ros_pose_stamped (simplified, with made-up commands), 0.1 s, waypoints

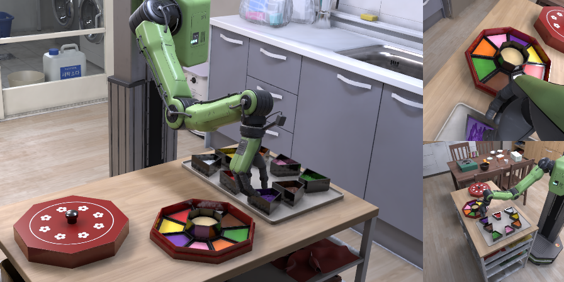R 623 -332 69, 30 35 -89, -22 -88 -42, 16, tips 15 31 125, 24 62 125, 6 63 125, -10 40 66. Base. Camera 1363 -1515 788, -56 73 -39, 78 62 5
pose: {position: {x: 0.6227, y: -0.3316, z: 0.0688}, orientation: {x: -0.961, y: 0.141, z: -0.126, w: 0.202}}
gripper: {position: 0.0163}
thumb: {thumb_x: 0.0152, thumb_y: 0.0313, thumb_z: 0.1246}
index: {index_x: 0.0237, index_y: 0.0621, index_z: 0.1251}
middle: {middle_x: 0.0062, middle_y: 0.0632, middle_z: 0.1252}
ring: {ring_x: -0.0101, ring_y: 0.0402, ring_z: 0.0656}
base: {forward: 0.0000, left: 0.0000, turn_left: 0.000}

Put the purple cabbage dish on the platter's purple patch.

pose: {position: {x: 0.6231, y: -0.3317, z: 0.0465}, orientation: {x: -0.961, y: 0.141, z: -0.129, w: 0.200}}
gripper: {position: 0.0173}
thumb: {thumb_x: 0.0152, thumb_y: 0.0312, thumb_z: 0.1247}
middle: {middle_x: 0.0062, middle_y: 0.0638, middle_z: 0.1246}
ring: {ring_x: -0.0101, ring_y: 0.0406, ring_z: 0.0660}
